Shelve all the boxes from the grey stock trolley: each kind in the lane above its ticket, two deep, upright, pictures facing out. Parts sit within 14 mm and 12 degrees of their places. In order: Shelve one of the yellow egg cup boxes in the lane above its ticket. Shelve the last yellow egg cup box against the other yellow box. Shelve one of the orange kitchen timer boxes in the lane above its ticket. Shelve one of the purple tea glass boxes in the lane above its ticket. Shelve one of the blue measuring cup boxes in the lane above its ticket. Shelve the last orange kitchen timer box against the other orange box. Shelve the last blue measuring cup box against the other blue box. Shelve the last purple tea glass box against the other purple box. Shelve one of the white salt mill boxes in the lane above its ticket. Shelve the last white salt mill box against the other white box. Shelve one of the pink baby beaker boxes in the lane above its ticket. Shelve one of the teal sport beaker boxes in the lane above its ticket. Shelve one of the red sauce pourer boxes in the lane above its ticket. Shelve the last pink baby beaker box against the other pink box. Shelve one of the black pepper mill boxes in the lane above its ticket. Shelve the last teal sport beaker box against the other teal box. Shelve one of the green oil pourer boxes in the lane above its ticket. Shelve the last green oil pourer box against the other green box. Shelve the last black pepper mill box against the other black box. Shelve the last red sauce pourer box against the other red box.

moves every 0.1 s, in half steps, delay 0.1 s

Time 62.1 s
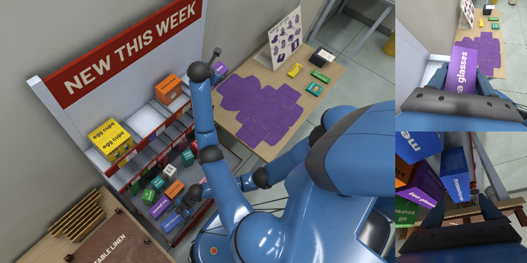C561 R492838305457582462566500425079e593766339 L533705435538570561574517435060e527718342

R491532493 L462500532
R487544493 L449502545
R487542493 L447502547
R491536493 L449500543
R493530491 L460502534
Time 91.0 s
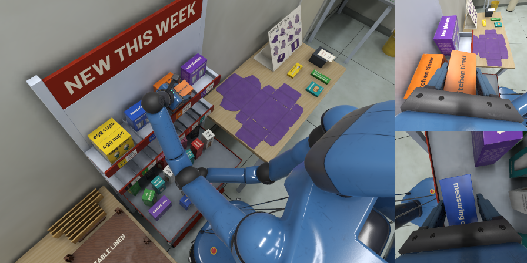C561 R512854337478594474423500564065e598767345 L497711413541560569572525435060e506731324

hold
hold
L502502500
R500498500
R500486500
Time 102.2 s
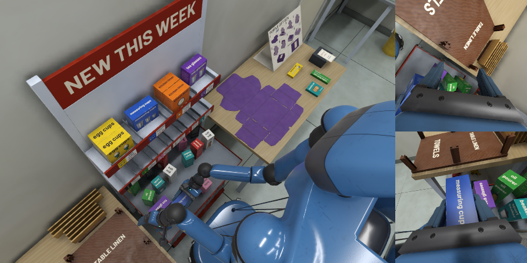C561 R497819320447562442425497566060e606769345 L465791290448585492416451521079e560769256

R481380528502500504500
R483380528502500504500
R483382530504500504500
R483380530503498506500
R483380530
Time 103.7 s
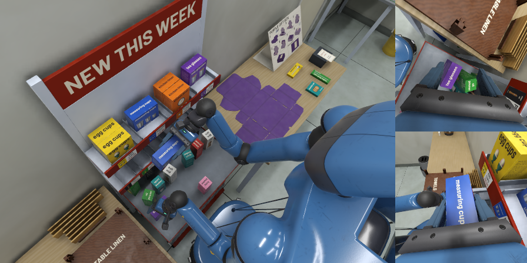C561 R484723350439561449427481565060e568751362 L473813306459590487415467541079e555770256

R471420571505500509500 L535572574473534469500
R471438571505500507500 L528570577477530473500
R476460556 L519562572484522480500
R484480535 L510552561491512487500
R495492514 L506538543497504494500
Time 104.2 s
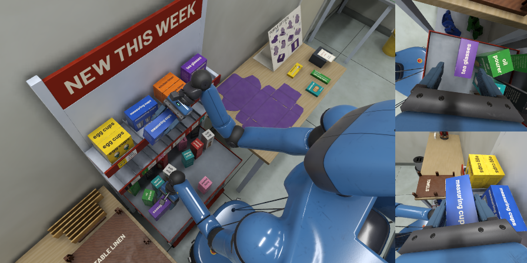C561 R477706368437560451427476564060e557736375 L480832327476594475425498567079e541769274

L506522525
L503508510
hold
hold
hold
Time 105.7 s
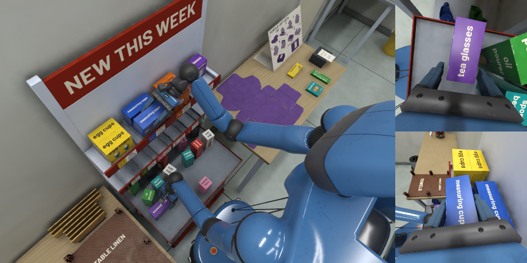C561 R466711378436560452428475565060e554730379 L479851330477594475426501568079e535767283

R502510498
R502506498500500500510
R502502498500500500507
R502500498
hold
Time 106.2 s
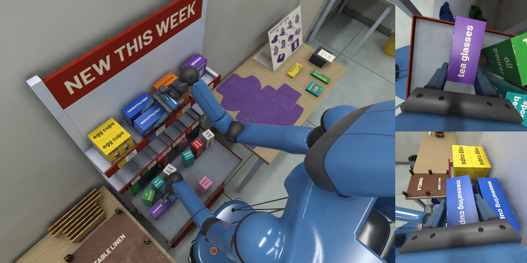C561 R466713378436560452428475565069e555732378 L479851330477594475427500568060e535767283

L500496500500500500497
L500482500
L504470498500502502500
L527474495500518502500
L549484489500540500500
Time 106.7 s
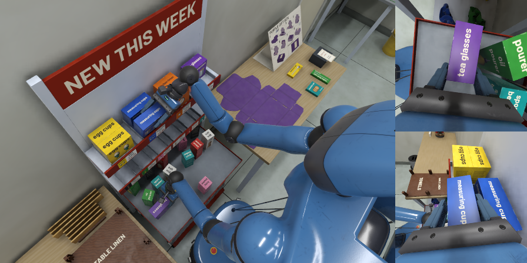C561 R466713378436560452428475565067e555732378 L480847330476594475428500570060e536767281

L568490485500562500500
L578492486500580500500
R508488501 L567492491500588500500
R516474506 L550490499500588500500
R523460510 L540490506500588500500
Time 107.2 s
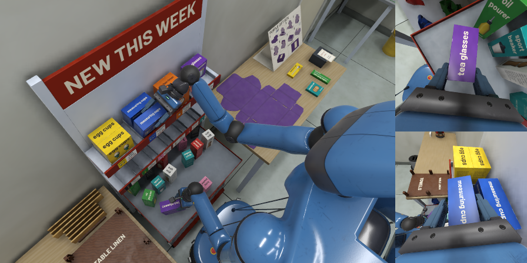C561 R467712378436560452428475565067e555732379 L498845327466594496489500599058e550770260

R529452515 L533492509500588500500
R533454513502500504500 L531498509500582500500
R539464508505502509500 L531502507500572500500
R557492498509504513500 L530506505500550500500
R575522490511506515512 L524508500500526500500
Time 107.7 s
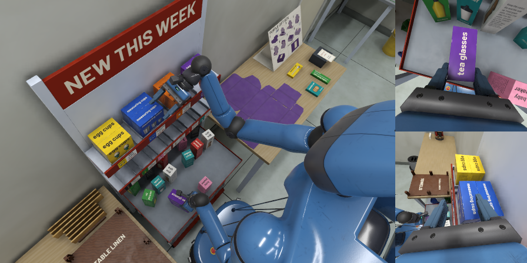C561 R476701381432558454430469565067e556730383 L507844329472594521560500580058e556769247

R586548487509508513500 L514504499500510500500
R592564487505508509500
R589578491500510502500 L502500500
R585588495495510493500
R578596500491510487500
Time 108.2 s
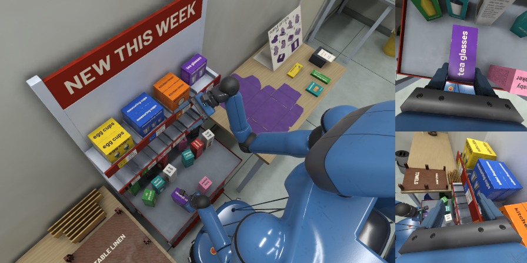C561 R500717378424554464439461569079e576751376 L510845329474594523566500575058e556768245

R572600503488512485500
R570604507484514482500
R567604509480514478500
R565604509478514476500
R563604509476516475500
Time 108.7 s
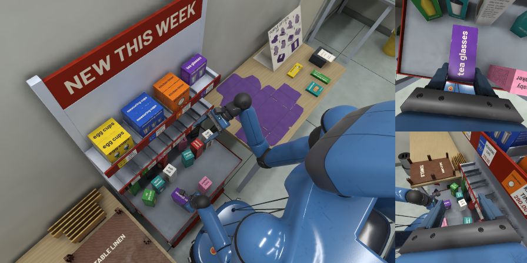C561 R520745380430561464444483581079e599765363 L510845329474594523566500575058e556768245

R566604507476516477500
R568600503474516477500
R564590499476518479500
R559578498478516482500
R544556499483512486500
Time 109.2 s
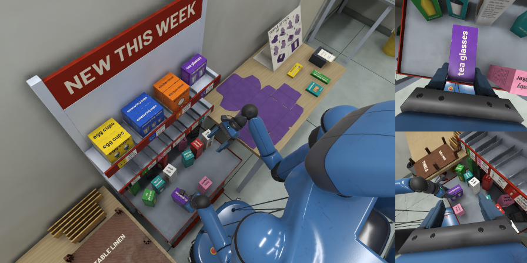C561 R538772381436566459457513589079e616770348 L510845329474594523566500575058e556768245

R526532499491508491500
R512514499496504496500
R502504498
hold
hold
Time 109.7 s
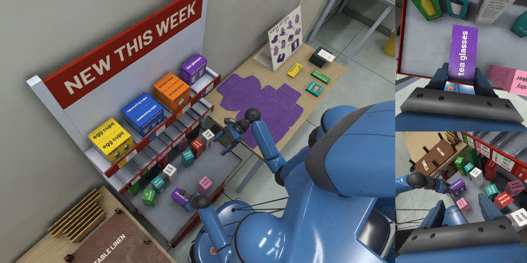C561 R543779381438566458463522590079e620770343 L510845329474594523566500575058e556768245

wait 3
L500500502
hold
L500500502498502500500
L500500500
L500500500500500500500
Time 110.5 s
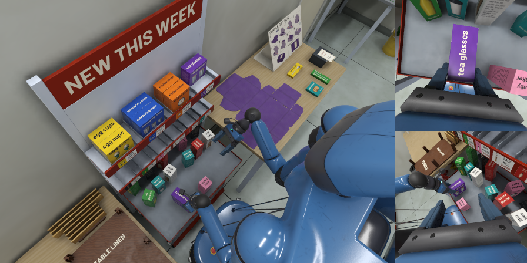C561 R543779381438566458462522590079e620770343 L510845329474594522567500575058e556768246

hold
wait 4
L493488505502498502500
L485478512504496504521
L474462519505494509500
L467452525507492513500
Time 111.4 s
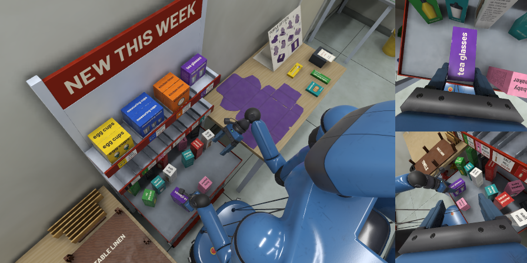C561 R543779381438566458462522590079e620770343 L508843330473593524565500576058e556768246

L474460521505494511500
L484476514501496506500
L493488505
hold
hold
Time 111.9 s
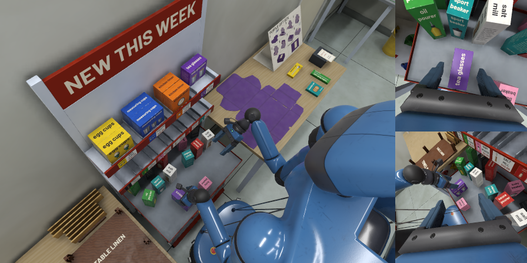C561 R543779381438566458462522590079e620770343 L502834335465590525562502579079e555769248

hold
L500500500
L500502500502500500500
L502506500508502505500
L504512498511502511500
L502526498514502516500
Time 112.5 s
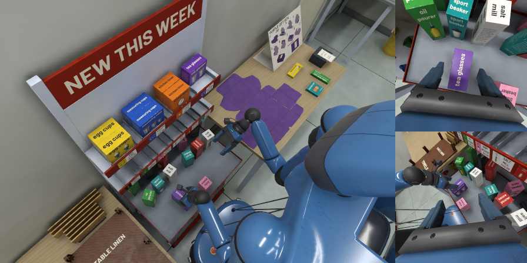C561 R543779381438566458462522590079e620770343 L503835335463588528562501578079e555769247

L500538502516504516500
L495546506
L489550511
R500500502 L487544511
L489534507
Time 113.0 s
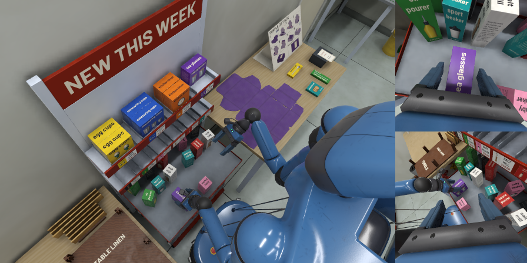C561 R543779381438566458462522590079e620770343 L501847336456582536563500577079e555768246

L493522505
L498514502502500500478
L498506500
L500502500
hold
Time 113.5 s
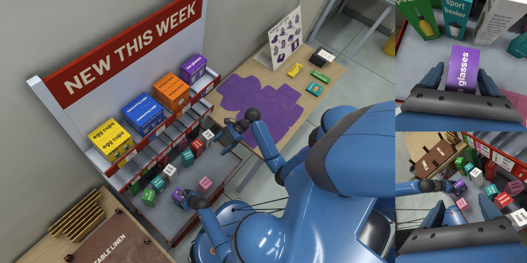C561 R543779381438566458462522590079e620770343 L500852337456582537563499577077e554769250

hold
L500500500
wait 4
L500498500
L500486500
L500468502
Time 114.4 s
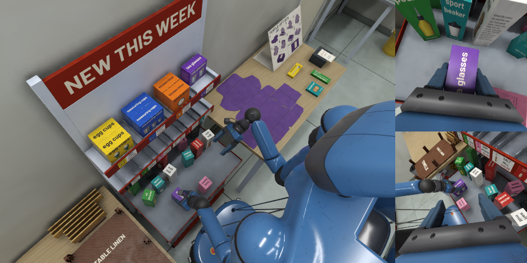C561 R543779381438566458462522590079e620770343 L500852337456582537564499577060e554769250

L499442514512492499500
L499420528524484496500
L502402534536470486500
L508390539547458477500
L512388543549456471500
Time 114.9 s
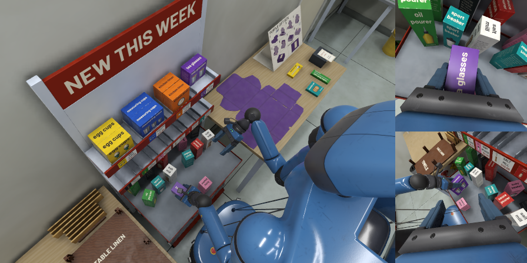C561 R543779381438566458462522590079e620770343 L500834343455577544552483584060e556768245

L514388544547460469500
L513386546547462469500
L515388548546466466500
L517388548546468465500
L517388548546470463500
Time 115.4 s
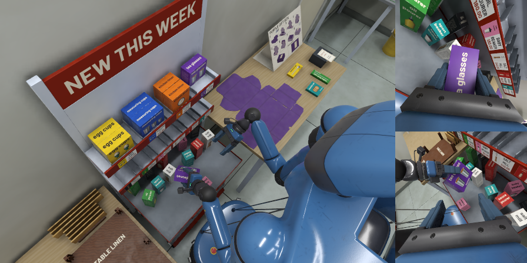C561 R543779381438566458462522590079e620770343 L504803355457567560507436576060e555768244

L519390548544472460500
L519388548544474458500
L521390548545476456500
L521390550545476454500
L523388551543478452500
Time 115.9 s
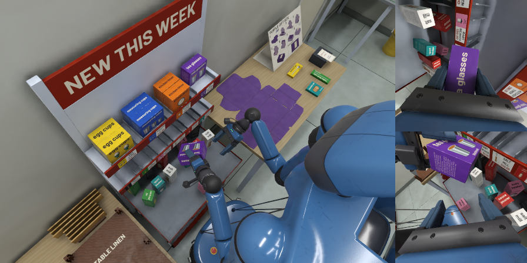C561 R543779381438566458462522590079e620770343 L509772368462553576460417539060e551769252

L523388549541482450500
L523390549540484446500
L525390549540484442500
L525390549538486440500
L527392551537488435500
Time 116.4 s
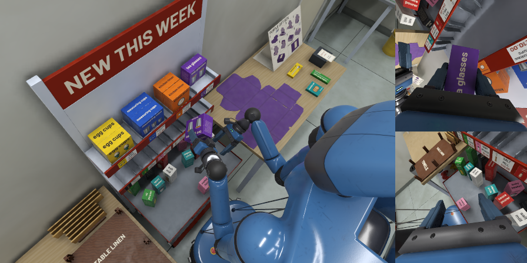C561 R543779381438566458463522590079e620770343 L515742382470538587419441498060e547770271

L529392553535488429500
L529396553530490423500
L530402555524490418500
L530412555521490414500
L529426555513490411500
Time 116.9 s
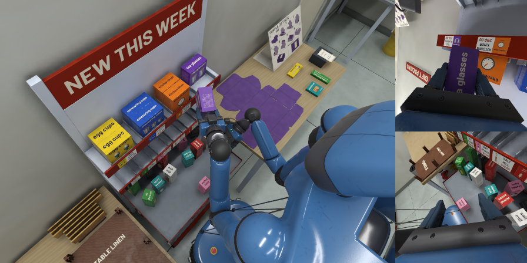C561 R543779381438566458463522590079e620770343 L523713397482528594403511479060e542763298

L527438553505490410500
L525452551499488411500
L521466548493486413500
L519480546485484416500
L518490544478482417500
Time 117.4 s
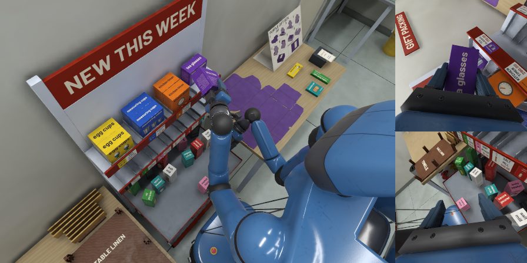C561 R543779381438566458463522590079e620770343 L530698413497534594448580469060e538748321

L516498540474478421500
L512506537472474425500
L511512533467470428500
L507516531463468432500
L505520527460468438500
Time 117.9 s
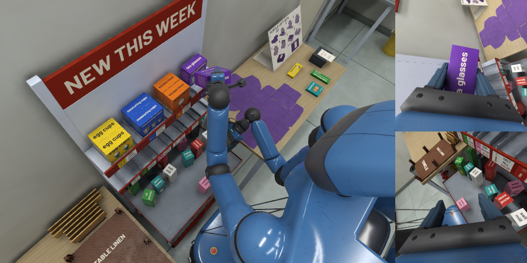C561 R543779381438566458463522590079e620770343 L534698424511556582523579443060e536733334

L504524524458466443500
L502522524459468454500
L498518524463476466500
L496510518476486481500
L495504512486494495500
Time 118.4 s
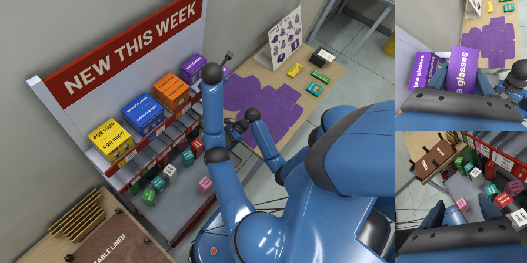C561 R543779381438566458463522590079e620770343 L535705432522577560570531435060e532718343

hold
L500496500
hold
hold
hold
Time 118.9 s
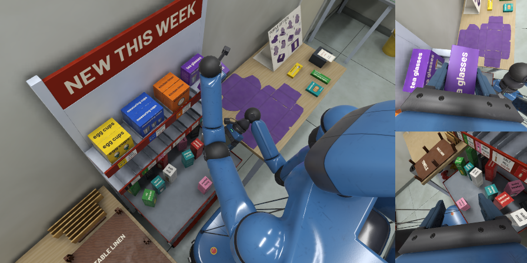C561 R543779381438566458462522590079e620770343 L534706433523580556572525436060e532715344

hold
L491502509
L480502518
L467504525
L461506532
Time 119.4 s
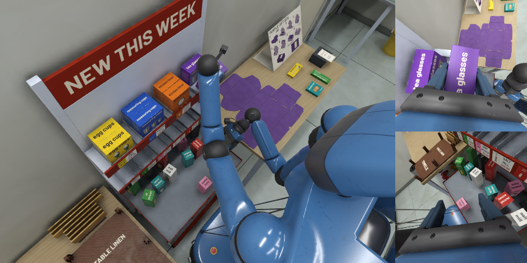C561 R543779381438566458462522590079e620770343 L531706436523580556572525435060e531713345

L463506530
L471506525
L482512514
L494518503
L500518500
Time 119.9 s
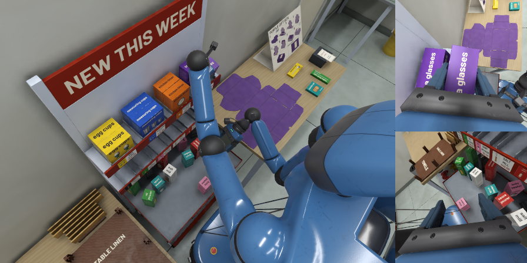C561 R543779381438566458462522590079e620770343 L523710443523580556572525435060e527708346

L502514500
L502512498
L502508498500500500507
L502502498
hold
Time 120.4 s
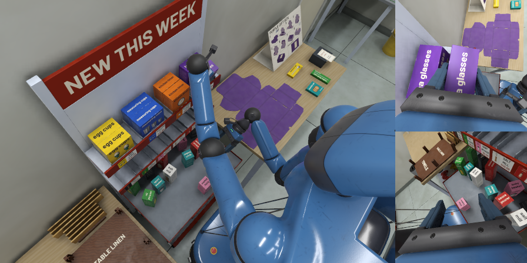C561 R543779381438566458462522590079e620770343 L524713443523579556572525436060e527710345

hold
hold
hold
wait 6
L500498498
L499488494
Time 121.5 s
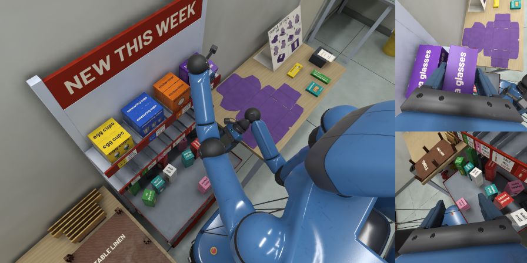C561 R543779381438566458462522590079e620770343 L524713443523579556572525436067e527711345

L499474488
L498458480
L498446476
L499446474506500501500
L501456474514500503500
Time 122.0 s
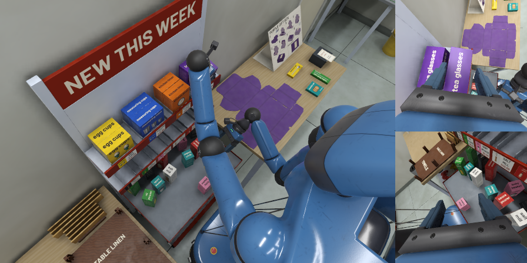C561 R543779381438566458462522590079e620770343 L523703438522579557572526436067e526708346

L506478464519500506500
L511502449523500506512
L511528431523498506500
L506550418520498504500
L501572416512496501500
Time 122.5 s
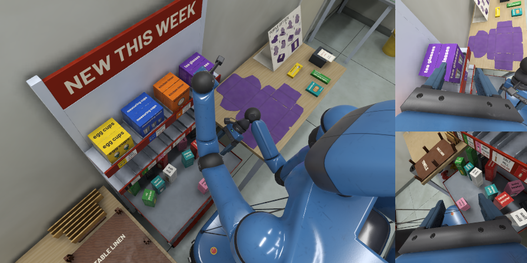C561 R543779381438566458462522590079e620770343 L525703424518567572571542443067e528725338

L492586419502494500500
L485596426494494499500
L483602432490494497500
L482604436484492494500
L482604436483492494500
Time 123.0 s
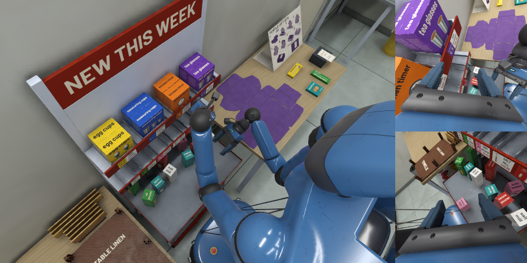C561 R543779381438566458462522590079e620770343 L522728403514568572575541447079e530750317

L484606436481492494500
L489606434479492492500
L493604433479494492500
L497604431479494492500
L501602430477494490500
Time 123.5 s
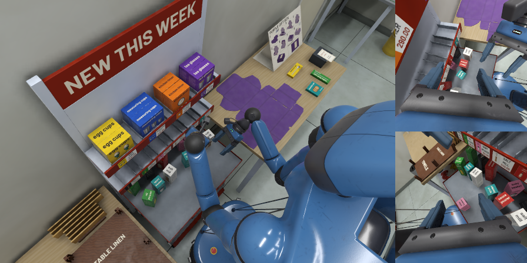C561 R543779381438566458462522590079e620770343 L519757385515579559581525446079e534762297

L505600428477494490500
L510598425477494490500
L516594423477494490500
L518584427477496490500
L517572433481496490500
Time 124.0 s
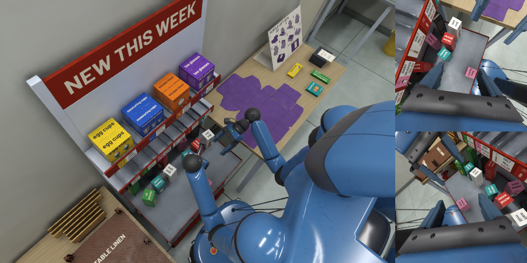C561 R543779381438566458462522590079e620770343 L522785364521588542585505448079e541769278

L513550451487498493500
L509530471490498497500
L503514486
L500504496498500500500
L500498500
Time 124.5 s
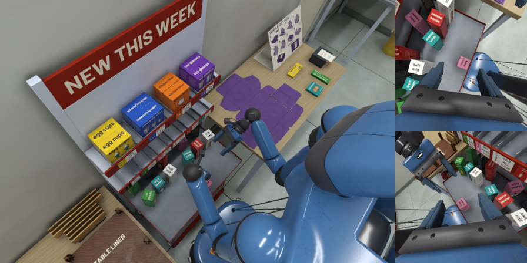C561 R543779381438566458462522590079e620770343 L524795355524591534586496450079e545770269

hold
hold
hold
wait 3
L495496493506502505500
L487492489511506511500
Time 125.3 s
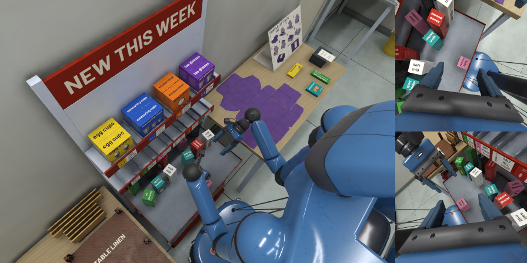C561 R543779381438566458462522590079e620770343 L524794355524591534586496449079e545770269

L473486493522518522500
R498498498 L460478502532532538500
R487498493504496500500 L451474505535538548500
R473496487512490499500 L445468506534538556500
R462494480532474499500 L443464506530538561500
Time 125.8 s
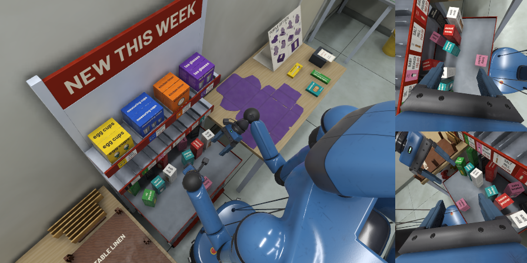C561 R541779380439567458460519590079e620770344 L514789354506584553566537434079e549770261

R452494477552458499500 L441460502525536565500
R450496479561450498500 L440458498521534569500
R454494481564446499494 L441454492515530570500
R457494484566446501500 L439450486509526573500
R459494486564446501500 L440448482506524575500
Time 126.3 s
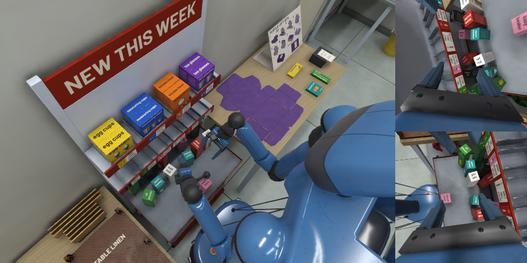C561 R528777374454586477426478563079e612770349 L497777354477566571505574433079e555769254

R459492488564446499500 L442446476500520576500
R457492488566446499500 L443444470496516576500
R457492488566446501500 L444442462490512577500
R457490490564446501500 L443440452486506577500
R455488487564446499500 L444438442482500577500
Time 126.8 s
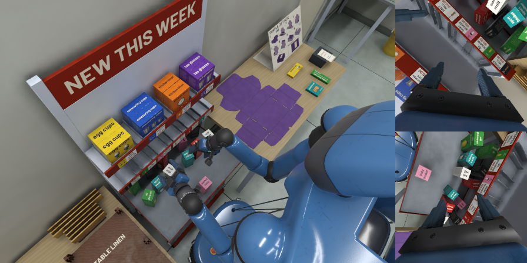C561 R517775370458590511409458496073e605769348 L481762345449542575444551434079e562768248

R453486485566446499500 L446440436478496574500
R449484485566446501500 L453446431475490564500
R448484483564448501500 L459456429479486550500
R446484480560450500500 L471474445487488529500
R446486478552456499500 L484492464495490510500
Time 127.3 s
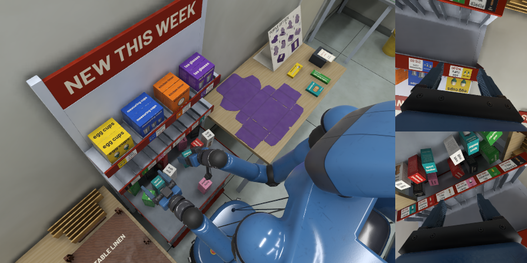C561 R502771366445574539429483432073e603769343 L468747327426519565434499425079e571766246

R456488481534472499500 L492498483
R467492487516488502500 L496500496500498500500
R483496492
hold
L502500500
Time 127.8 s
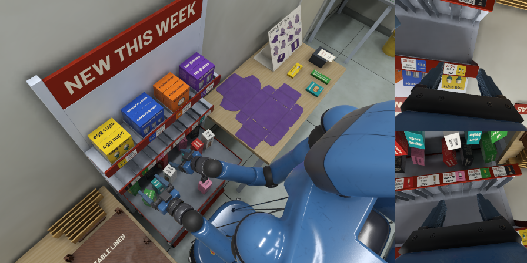C561 R493769362437564544442500418073e601768341 L466747323424518562436497423079e573765246

hold
hold
hold
R500502500 L500502500
R500510500e500508500 L500510500e500508498
R500518500e500518500 L500518500e500520500
